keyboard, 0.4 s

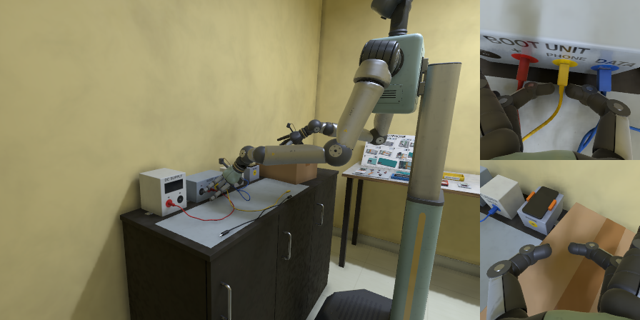R 229 230 1491, -81 56 19, 15 -12 98, 21, tips 0 -20 129, 23 102 129, 0 18 131, -23 103 129. L -84 380 1149, -53 79 31, 54 3 84, 13, tips 0 16 129, 23 -103 129, 0 -15 131, -23 -96 135. Base. Camera 1270, 0 20 98, 100 -1 0

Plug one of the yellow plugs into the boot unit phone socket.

L> d1 r7 z3 ring 0 -4 -4
